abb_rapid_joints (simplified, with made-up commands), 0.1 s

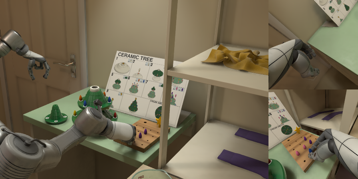R joints 23 60 -48 105 5 -45 130, 685 -336 35, 46 51 -72, 73 -68 -2, 2, tips 16 38 135, 18 64 137, 7 48 70, -11 45 63. L joints 45 79 -63 138 34 -69 81, 545 287 131, 1 0 -100, -100 0 -1, 44, tips 14 -21 134, 25 -81 135, 7 -81 135, -11 -44 71. Torso joints 820. Base. Camera 86 -1229 655, 54 76 -36, 82 -57 2
T_ROB_R: MoveAbsJ [22.9,60.2,-48.3,104.8,5.4,-44.6,129.9], v10, fine, tool0;
T_ROB_R: g_MoveTo 1.7;
T_ROB_R: Set_thumb [16.4,38.1,134.8];
T_ROB_R: Set_index [17.9,64.4,136.5];
T_ROB_R: Set_middle [6.7,47.6,70.4];
T_ROB_R: Set_ring [-10.7,45.2,62.9];
T_ROB_L: MoveAbsJ [45.1,78.7,-63.5,137.9,34.2,-69.0,80.9], v10, fine, tool0;
T_ROB_L: g_MoveTo 44.1;
T_ROB_L: Set_thumb [13.7,-20.7,134.0];
T_ROB_L: Set_index [25.5,-81.1,135.5];
T_ROB_L: Set_middle [6.7,-80.9,135.5];
T_ROB_L: Set_ring [-10.7,-43.5,71.3];
Set_torso [820.2];
Set_base [0.0,0.0,0.0];

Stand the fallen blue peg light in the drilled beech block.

T_ROB_R: MoveAbsJ [23.0,60.1,-48.3,104.7,5.3,-44.5,129.9], v10, fine, tool0;
T_ROB_R: g_MoveTo 3.5;
T_ROB_R: Set_thumb [16.4,36.1,134.8];
T_ROB_R: Set_index [17.6,64.6,136.5];
T_ROB_R: Set_middle [6.7,47.6,70.2];
T_ROB_R: Set_ring [-10.7,45.2,62.8];
T_ROB_L: MoveAbsJ [45.2,78.6,-63.5,137.8,34.3,-69.0,80.9], v10, fine, tool0;
T_ROB_L: Set_thumb [13.7,-20.3,133.8];
T_ROB_L: Set_middle [6.7,-81.1,135.5];
T_ROB_L: Set_ring [-10.7,-43.5,71.4];
Set_base [0.0,0.1,0.0];
